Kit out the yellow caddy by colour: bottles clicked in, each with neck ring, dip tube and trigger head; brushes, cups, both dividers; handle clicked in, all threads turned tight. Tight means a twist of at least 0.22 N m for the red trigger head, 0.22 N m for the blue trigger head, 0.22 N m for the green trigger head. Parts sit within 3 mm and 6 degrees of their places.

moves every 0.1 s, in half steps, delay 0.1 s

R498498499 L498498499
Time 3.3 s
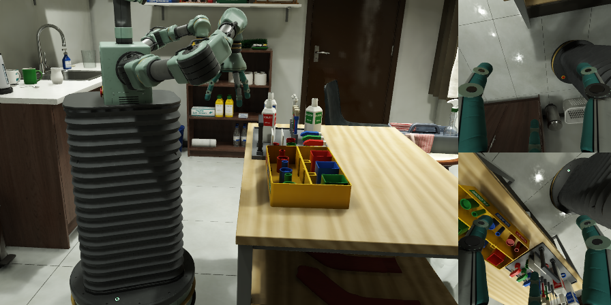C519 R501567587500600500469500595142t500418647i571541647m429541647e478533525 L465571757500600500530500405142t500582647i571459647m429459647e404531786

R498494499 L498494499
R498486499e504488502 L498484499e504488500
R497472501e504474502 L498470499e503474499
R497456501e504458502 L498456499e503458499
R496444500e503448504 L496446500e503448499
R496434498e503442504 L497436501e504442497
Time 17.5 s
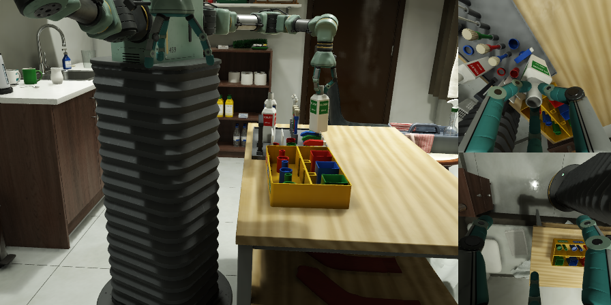C519 R468526483500600500549500587142t500418647i571541647m429541647e407491458 L590570648500600500599500484018t500515645i515494645m483490646e542507701

L481496346500520500500t500474484i464513473
L482496345498520499500
L481496346498520499500
L483498347498520499500
L483498347500520500500
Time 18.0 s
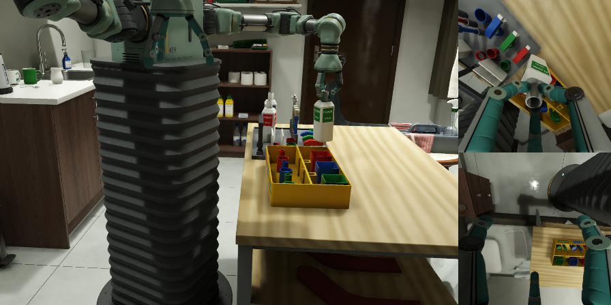C519 R468526483500600500549500587142t500418647i571541647m429541647e407491458 L586570614500600500595500469018t500514645i514493645m482491646e556508678

L483498347500520500500t499475485i464513473m538521469
L481496346500520500500
L482496349498518499500
L482496349498518499500t499476485m540520468
L482498349498520499500
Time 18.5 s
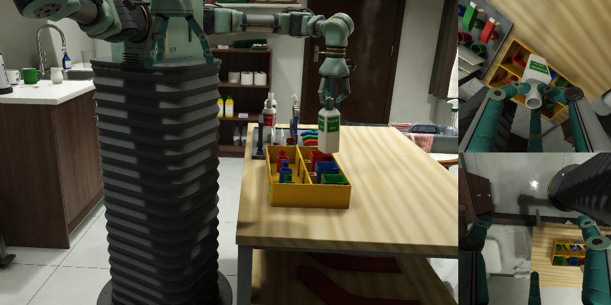C519 R468526483500600500549500587142t500418647i571541647m429541647e407491458 L583570581500600501590500456018t500513644i513491645m480491647e564508648

L482498349498520499500
L484502350498520499500t499477486m542518467
L484504357498518499500
L487512381498516499500
L488518414498512499500t499478486i467517473
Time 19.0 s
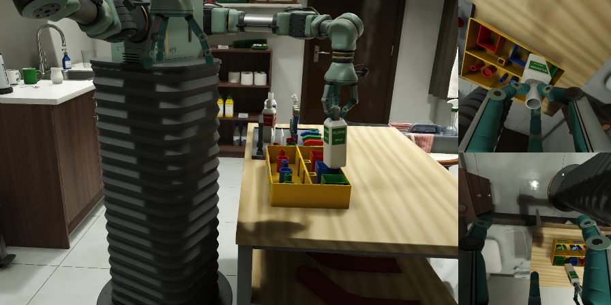C519 R468526482500600500549500587142t500418647i571541647m429541647e407491458 L581571547500600500582500443018t500513644i512490645m480491647e560508615

L493516455t499478486
Lt499478486m542518466
Lt499478487
L500498504t499478487m542518466
Lt499478487
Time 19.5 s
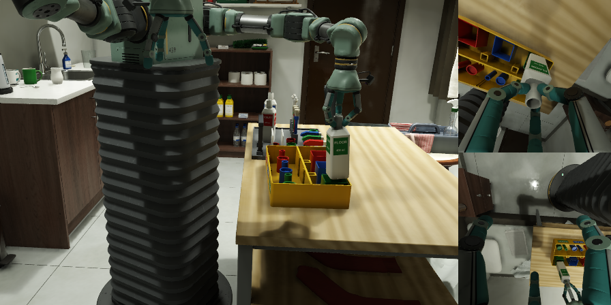C519 R468526483500600500549500587142t500418647i571541647m429541647e407491458 L579573536500600500579500439018t500513644i513491645m481490647e556510603

Lt498479487
Lt498479487
L501498503500504504500t498479487
L504500505500508509500t498479487
L508502507500512513500t498479487i465514473
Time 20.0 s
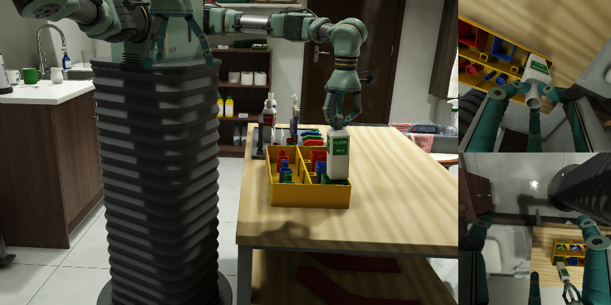C519 R468526482500600500549500587142t500418647i571541647m429541647e407491458 L579574535500600500579500439018t500514644i514492645m481490647e555510602

L508502507500512513500t498479487m542519465
L506500506500510509500t498479488
L501500503t498480488
L498512504t498480488
L497524505t498480488
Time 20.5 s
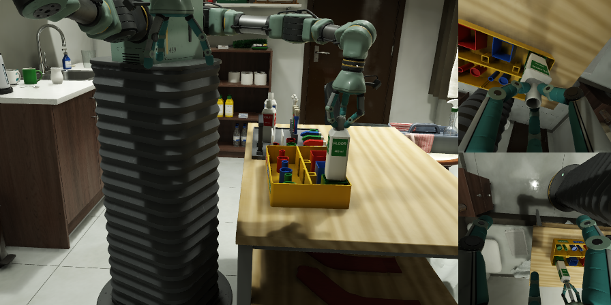C519 R468526482500600500549500587142t500418647i571541647m429541647e407491458 L581575536492600500574506433018t500514644i514492645m482489647e554510599

L497524505t498480489i465514474
Lt498480489
Lt498480489
Lt498480489i466514474
Lt498480488m542519464
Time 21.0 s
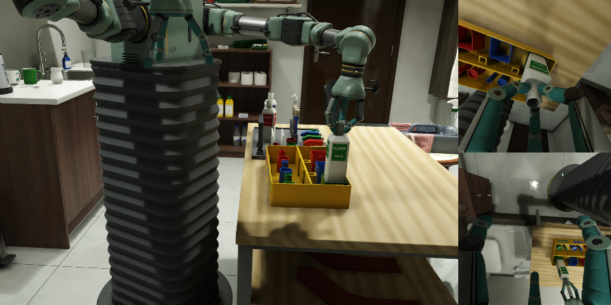C519 R468526483500600500549500587142t500418647i571541647m429541647e407491458 L581578536492600500574506433018t500514645i513491645m481490647e553513599

Lt498480488
Lt498480489
L498498508t498481489
L497498510t498481489
Lt498481489m543518464
Lt498481489i466513474
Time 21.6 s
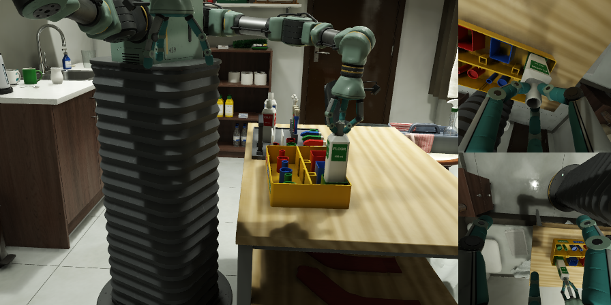C519 R468526482500600500549500587142t500418647i571541647m429541647e407491458 L581579536492600500574506433018t500514645i513491645m481490647e554513599

Lt498481489
Lt498481489
Lt498481489
L497502505t498481490
L497520505t498482490i466513475
L497542505t498482490m543518463
L497558505t497482490
L498560504t497482490
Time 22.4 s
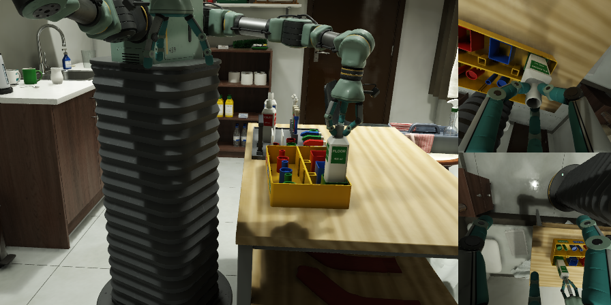C519 R468526483500600500549500587142t500418647i571541647m429541647e407491458 L581582536492600500574506433018t500514645i513491645m481490647e554515599

L497552505t497482490
L497540505t497482490
L497528505t497482490
L497520505t497482490
L497522505t497483490
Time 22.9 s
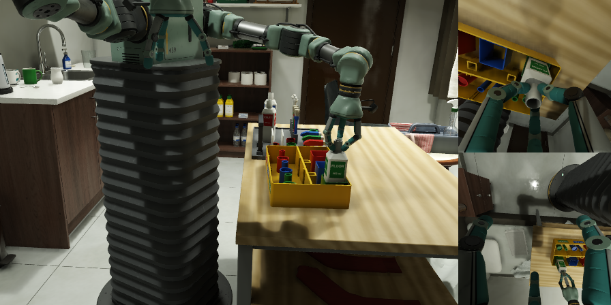C519 R468526482500600500549500587142t500418647i571541647m429541647e407491458 L581592536492600500574506433018t500514645i514491645m482490646e552521598

L497526505t497483490m543517463
Lt500474483i467520472m538521470
hold
hold
hold
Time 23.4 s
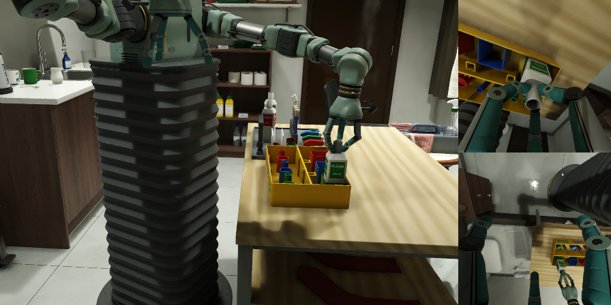C519 R467526483500600500549500587142t500418647i571541647m429541647e407491458 L581593536492600500574506433017t500513644i514493644m481490646e551522596

hold
L496516507t500484491i476511485m527516484
L496510507t500496498i494503497m507504497
L496506507t500501500i501500500m499500500
L496502507t500503500i502498500m499499500
L496500507t500504500i503498500m498499500
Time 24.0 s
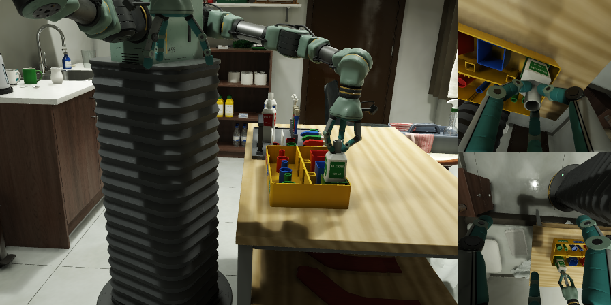C519 R468526482500600500549500587142t500418647i571541647m429541647e407491458 L581593536492600500574506433020t500514644i516495644m479488647e551522597

L497490505t500506501i505496501m497498500
L497464505t500510502i507493502m496497500
L496432507t500510502i506493502
L492398514t500507502m499499500
L486382526m501500500
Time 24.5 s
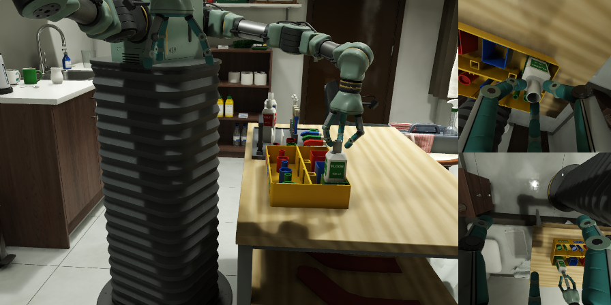C519 R468526482500600500549500587142t500418647i571541647m429541647e407491458 L581587536492600500574506433037t500525645i523488646m475486647e552519598

L472390551i501498500
L458410577500500500500
L444440604e543474621
L432464625500500500500e537492636
L432486638500500500500e527508642
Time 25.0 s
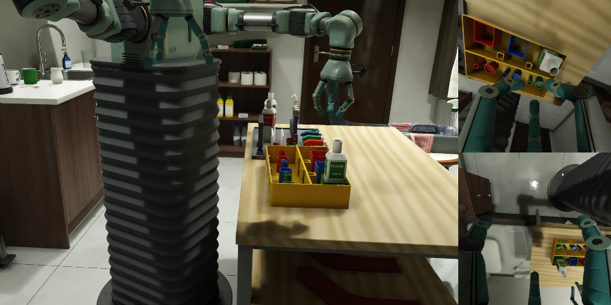C519 R468526482500600500549500587142t500418647i571541647m429541647e407491458 L573567550493600500574505433039t500527646i524486646m476486647e561506616

L436502647e517512644
L447508651500500500500e506514647
L459510655501500498500e496514646
L467510657
L470510659
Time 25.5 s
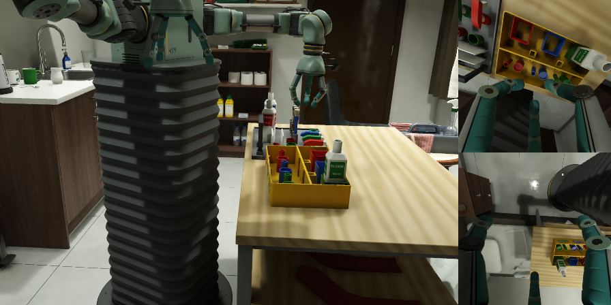C519 R468526483500600500549500587142t500418647i571541647m429541647e407492458 L561568581495600500574504433039t500527646i524486646m476486647e564508649

L475512659
L477510659500500500500
L479510659501500498500
L480508658
L482510659
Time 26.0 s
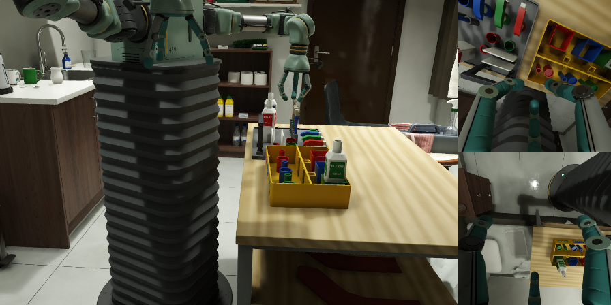C519 R468526483500600500549500587142t500418647i571541647m429541647e407491458 L556570615496600499574503433039t500527646i524486646m476486647e555509682

L483510657501500498500
L485510658
L486508656
L487508657501500498500
L487508657
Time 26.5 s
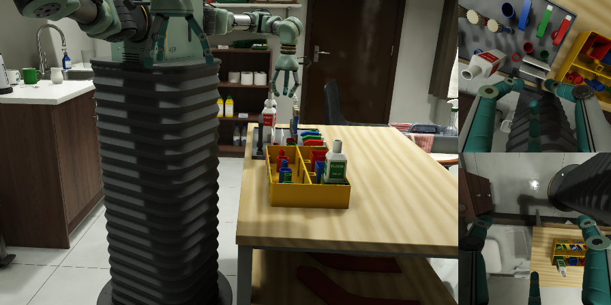C519 R468526483500600500549500587142t500418647i571541647m429541647e407491458 L553573649497600499574502433039t500527646i524486646m476486647e531508712

L487508657e369490577
L489508658501500498500e370492563
L487508657e377496549
L490508656502500496500
L490508656
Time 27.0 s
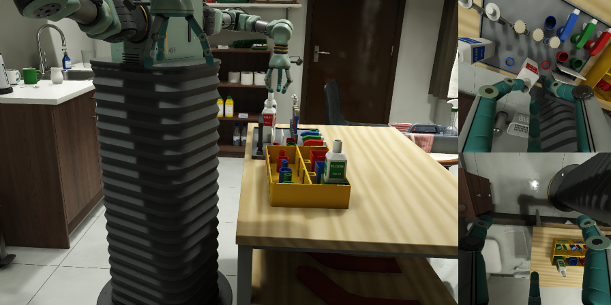C519 R468526483500600500549500587142t500418647i571541647m429541647e407492458 L550575683498600499574501433039t500527646i524486646m476486647e502506728

L490508656
L490508656501500498500e430488512
L491508655e441492509
L492508639502500496500e456498506
L491504616e476496503
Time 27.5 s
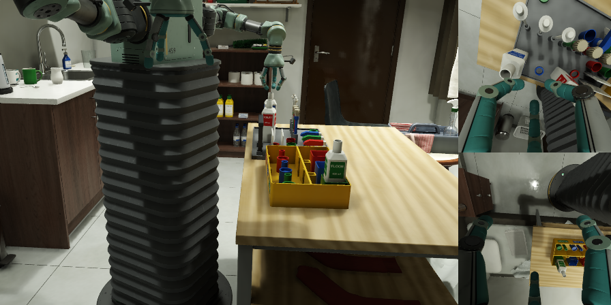C519 R468526483500600500549500587142t500418647i571541647m429541647e407492458 L549578717499600500574501433039t500527646i524486646m476486647e483503732

L495502577
hold
Lt500501500
hold
L496496498
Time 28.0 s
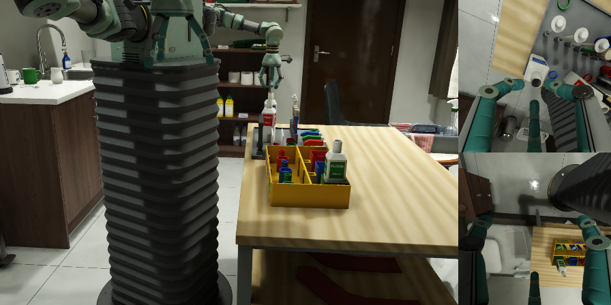C519 R468526483500600500549500587142t500418647i571541647m429541647e407491458 L548578730500600500574500433040t500528646i524486646m476486647e480502733

hold
hold
hold
L497498496
hold
hold
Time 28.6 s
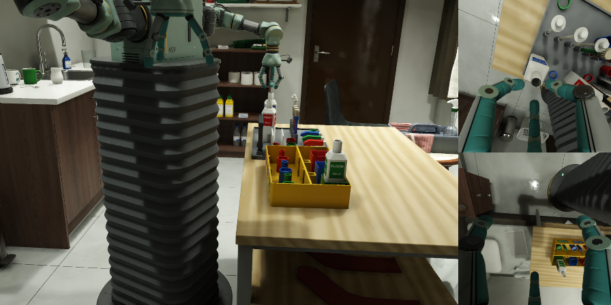C519 R468526483500600500549500587142t500418647i571541647m429541647e407491458 L548578730500600501574500433040t500528646i524486646m476486647e480502733

hold
L500522500
L501548498
L501568498
L500568500498500499500t500496500i497502500m503502500e516530500
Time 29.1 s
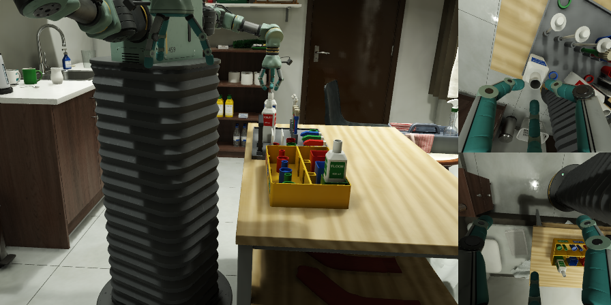C519 R468526483500600500549500587142t500418647i571541647m429541647e407491458 L548582729500600501574501433040t500528646i524486646m476486647e481503733

L500548500t500495500m504503500e511524501
L497526501t500495500i497502500m504503500e504518497
Lt500495500i496502500m504503500
Lt500495500m504503500
Lt500495500i496502500m505502500
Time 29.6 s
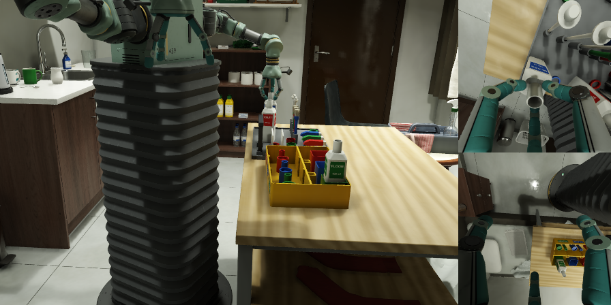C519 R468526483500600500549500587142t500418647i571541647m429541647e407492458 L549592729500600500574500433030t500522646i521488646m480489647e483508733

Lt500495500i496502500m505502500
Lt500501500i496502500m501500500
Lt500495497i494504497m507505496
Lt500482491i480512488m522513486
Lt500476487i474515482m528517480
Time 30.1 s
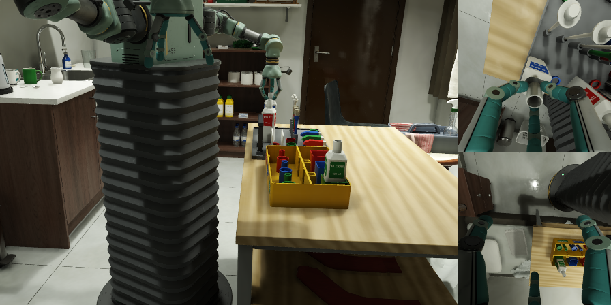C519 R468526483500600500549500587142t500418647i571541647m429541647e407492458 L548592729500600500574500433023t500519647i517490647m483490647e483508733

Lm527516482
Lm526517482
Lt500479488m525517482
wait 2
L498466499
L497430496
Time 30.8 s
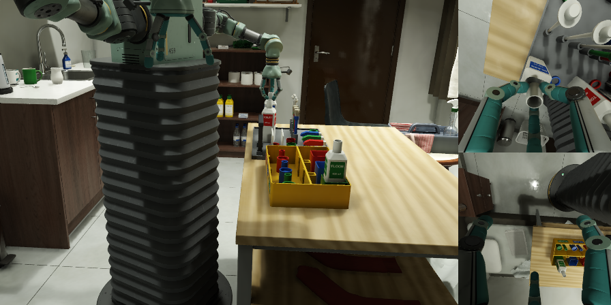C519 R468526483500600500549500587142t500418647i571541647m429541647e407492458 L548592729500600500574500433019t500517646i515491646m485490646e483508733

L500390488e481460501
L501370478e487456500
L504362459t500476487i473517480m528519479e499454497
L507366442t500473484i470519476m531521475e512456495
L513380418t500471481i467520472m534522471e526466494
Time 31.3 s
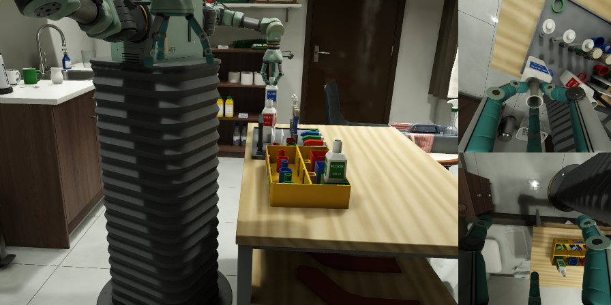C519 R468526483500600500549500587142t500418647i571541647m429541647e407491458 L549571726500600500574500433019t500517646i515491645m485490646e480500733

L517396398
L522420375i467520473
L524440360
L526462348e603516479
L527478342e619528469
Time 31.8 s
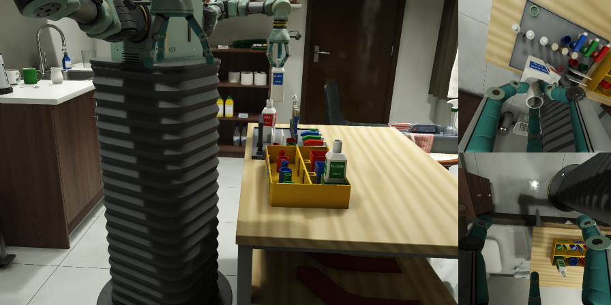C519 R468526483500600500549500587142t500418647i571541647m429541647e407491458 L554550703500600500574500433019t500517646i515491645m486491646e489494731

L528494340e628538461
L528504340
L527516342500502500500
L527522342m533523471
L527530342
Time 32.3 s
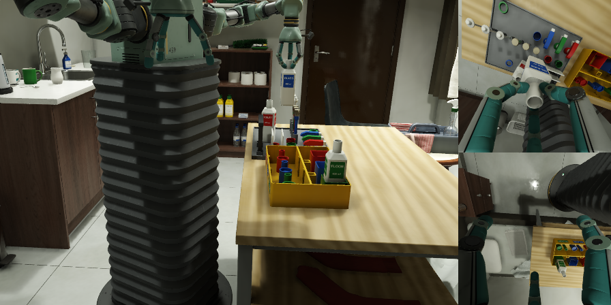C519 R468526483500600500549500587142t500418647i571541647m429541647e407492458 L560549669500600500574500433019t500517646i515491645m486491646e516502722

L527532342
L527536342
L526536343e607544374
L526536343498500499500
L528536344
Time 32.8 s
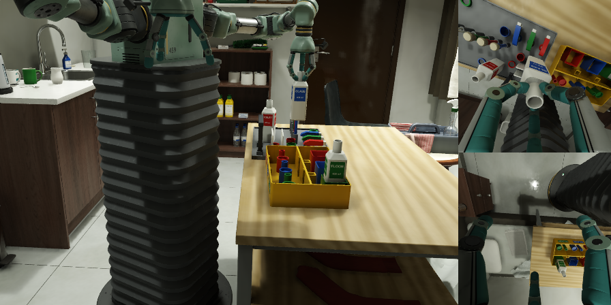C519 R468526483500600500549500587142t500418647i571541647m429541647e407491458 L567557635500600501574501432019t500517646i515491645m485491646e544514699

L528538344t500473483i470520476m531522474
L528538344t500472483i470520475m532522473
L526538343t500471481i468521473m533523471
L526536343
L527536346e526510348
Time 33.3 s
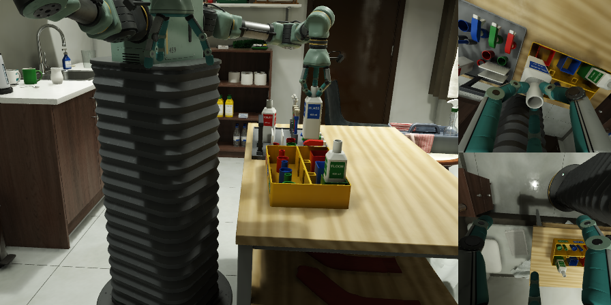C519 R468526483500600500549500587142t500418647i571541647m429541647e407491458 L574565601500600500574501432019t500517646i515491645m485491646e559520668

L527534351e514510348
L523530369e504508368
L518524396e499502390
L511512438
hold
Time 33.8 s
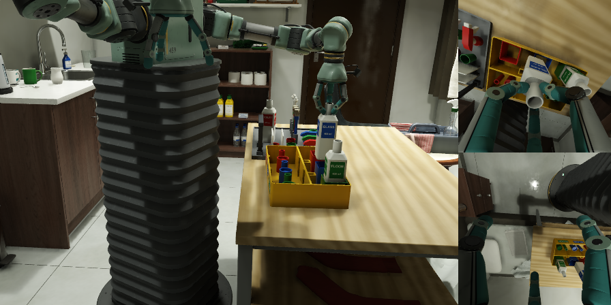C519 R468526482500600500549500587142t500418647i571541647m429541647e407491458 L580573570500600501574501432019t500517646i515491645m485491646e563523637

hold
Lt500476486i473518480m527521478
Lt500479488i477516484m523519482
hold
L499498502
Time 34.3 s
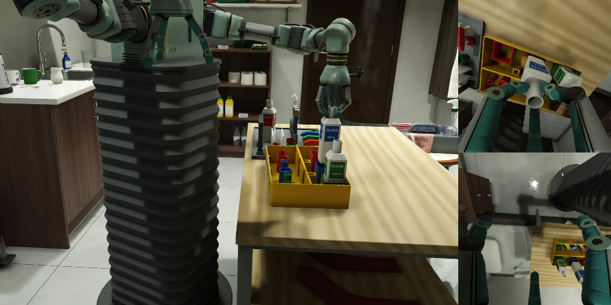C519 R468526483500600500549500587142t500418647i571541647m429541647e407491458 L581574566500600500574500432019t500518646i515491645m485492646e563522634

L501498503
hold
L500498504
L500498504
hold
hold
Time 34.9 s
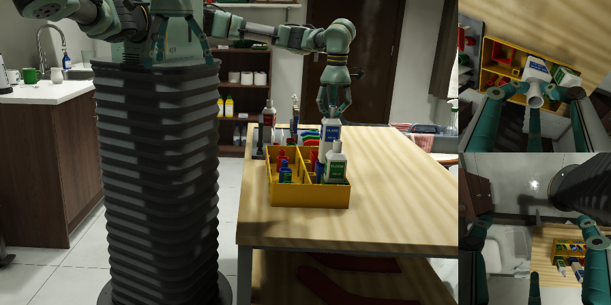C519 R468526483500600500549500587142t500418647i571541647m429541647e407491458 L581574566500600500574500432019t500518646i515491645m485492646e563522634

hold
L496504503498500499500
L494514503496498500500
L495524504
L497528505
L500522504498500499500
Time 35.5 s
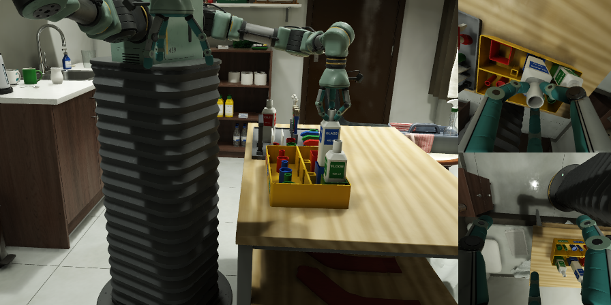C519 R468526482500600500549500587142t500418647i571541647m429541647e407491458 L581577566500600498574499433019t500518646i515491645m485492646e562524635

Lt500476487i476517483m526519481
Lt500473484i473519479m529520477
Lt500471482i470520475m532522473
Lt500470481i469521474m533522472
hold
hold
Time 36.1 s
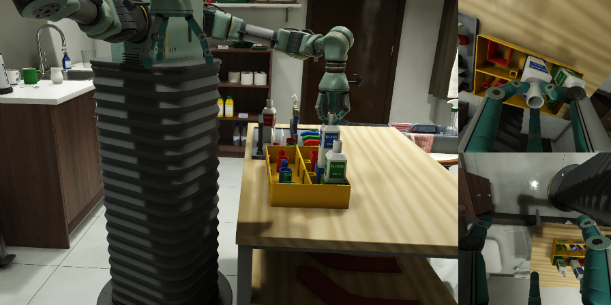C519 R468526483500600500549500587142t500418647i571541647m429541647e407491458 L581579566501600498574498433019t500518646i515492645m485492646e562526636

L498496504
L497496505
hold
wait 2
L498518504
L499538502
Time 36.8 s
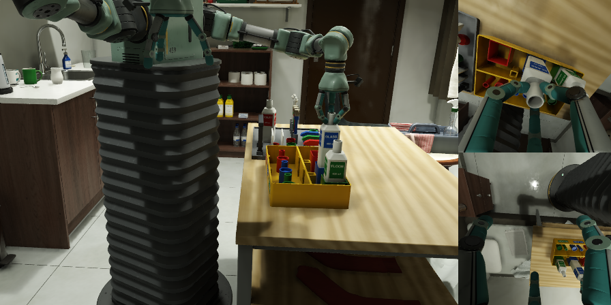C519 R468526483500600500549500587142t500418647i571541647m429541647e407491458 L580579566501600498574498433019t500518646i515492645m485492646e562526636

L498558504
L501560503
L500552504
L499540502t500474485i475518481m527520479e495516493
L498530504t500478488i479516485m523518483e497510494
